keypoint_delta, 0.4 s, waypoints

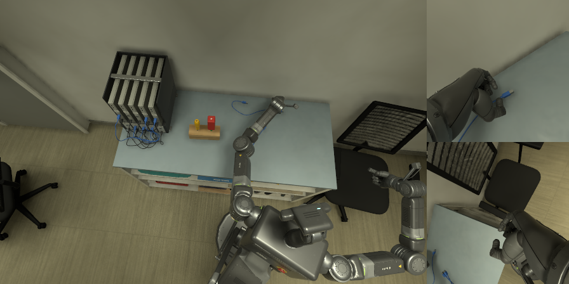R 799 1143 284, -62 54 58, 67 75 1, 11, tips 18 29 106, 18 65 108, 6 44 74, -10 40 67, -21 39 60. L 437 1298 727, 22 97 -6, -21 -1 -98, 12, tips 17 -28 106, 18 -66 107, 6 -44 74, -10 -41 66, -21 -40 59. Base. Camera 1354, 1 93 36, 100 -1 0

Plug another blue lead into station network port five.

R500500499497496501503503501t500500500i499501500m500500500r500500501l501500500 L498503510498500501497500510t500500500i500501500m500500500r500500499l499500499 B500500500
